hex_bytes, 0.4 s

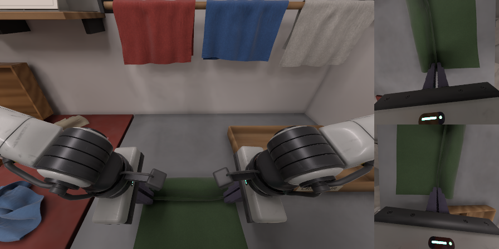R 113 391 199, -12 95 28, 0 -28 96, 3. L -105 391 197, 12 95 28, 0 28 -96, 7. Base. Camera 412, 0 60 80, 100 0 0

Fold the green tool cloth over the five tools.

7F586481E7877E17E7F9A7FB7A281F8667DA804F67800800800
